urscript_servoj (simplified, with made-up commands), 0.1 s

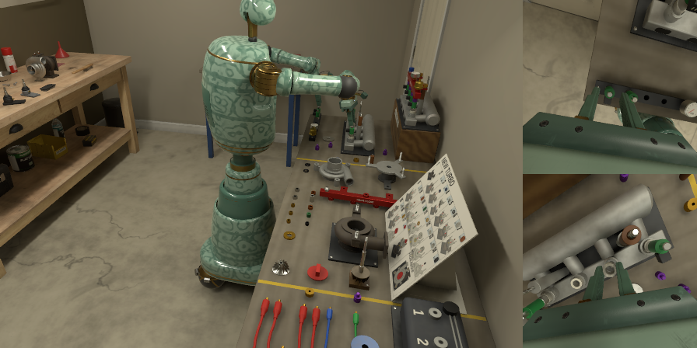R joints 89 12 -99 80 -140 102 -99, 532 -65 97, 18 -18 -97, -68 -73 1, 22. L joints 73 55 -80 107 95 -86 50, 491 249 93, 23 -12 -97, -47 -89 0, 37. Torso joints 373. Base. Camera -371 -1675 851, 23 83 -50, 96 -27 0
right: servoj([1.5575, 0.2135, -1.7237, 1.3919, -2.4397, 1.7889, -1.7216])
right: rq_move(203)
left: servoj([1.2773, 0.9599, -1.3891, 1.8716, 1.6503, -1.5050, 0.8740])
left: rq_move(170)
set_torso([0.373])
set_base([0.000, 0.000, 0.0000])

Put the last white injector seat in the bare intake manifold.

right: servoj([1.5434, 0.2125, -1.7276, 1.3835, -2.4448, 1.7751, -1.7177])
right: rq_move(255)
set_base([0.000, 0.000, -0.0003])
